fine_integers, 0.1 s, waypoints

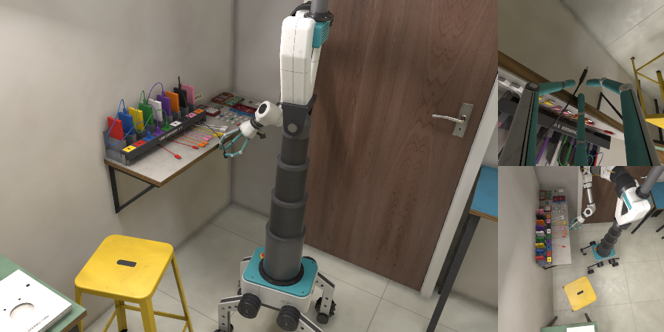R 370 -243 785, 66 4 -75, -4 100 2, 27, tips 0 -20 199, 17 10 199, -17 10 199. Base. Camera -278 1327 1737, 27 -81 -52, -94 -34 4
37026,-24302,78529,-428,24232,395,2687,0,-1991,19946,1712,979,19938,-1705,1022,19922,0,0,0

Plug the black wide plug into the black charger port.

36725,-24642,77016,-4153,25561,2509,2742,0,-2083,19926,1802,1031,19916,-1777,999,19926,21,44,4
